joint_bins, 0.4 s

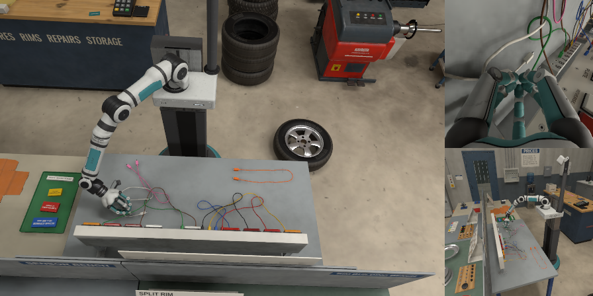R joints 38 85 58 -126 -67 76, 637 -214 896, 31 70 -64, 75 23 62, 10, tips 0 -15 144, 12 -4 144, 7 10 144, -7 10 144, -12 -4 144. Torso joints 895. Base. Camera 1194 247 2393, -55 1 -84, -4 100 4

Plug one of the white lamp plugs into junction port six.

128 132 124 128 128 128 64 128 114 130 145 123 132 138 142 132 117 142 132 112 123 132 128 128 128 128
